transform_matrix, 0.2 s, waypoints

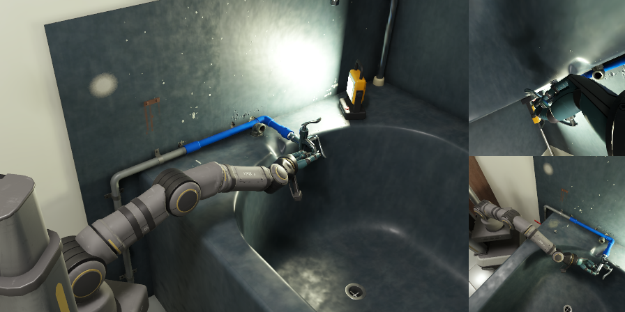R 664 -459 571, 58 -81 8, 76 51 -41, 8, tips 14 23 104, 15 52 105, 5 37 58. Camera -579 -432 1442, 80 13 -58, 17 -99 0
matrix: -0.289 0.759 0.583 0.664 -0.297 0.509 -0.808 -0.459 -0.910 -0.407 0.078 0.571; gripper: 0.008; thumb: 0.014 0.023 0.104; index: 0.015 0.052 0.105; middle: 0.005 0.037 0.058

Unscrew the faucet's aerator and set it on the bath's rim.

matrix: -0.310 0.851 0.424 0.665 -0.267 0.350 -0.898 -0.459 -0.912 -0.392 0.119 0.570; gripper: 0.000; thumb: 0.015 0.048 0.096; index: 0.017 0.030 0.096; middle: 0.005 0.037 0.057
